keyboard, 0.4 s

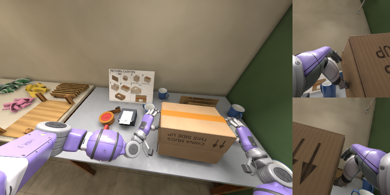R 413 473 290, -25 59 77, 18 -75 63, 75, tips 12 2 124, 20 91 125, 4 92 125, -12 93 121. L 70 473 346, 63 52 58, -2 76 -65, 75, tips 12 -1 124, 20 -90 126, 4 -92 125, -12 -92 121. Base. Head 7 41. Camera 1438, 0 66 75, 100 0 0

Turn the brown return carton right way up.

R> a1 r20 w15 k16 j3 thumb 2 0 1 index 1 0 1 L> r20 w14 k16 j2 x20 thumb -5 -16 1 index -1 8 0 middle 0 4 0
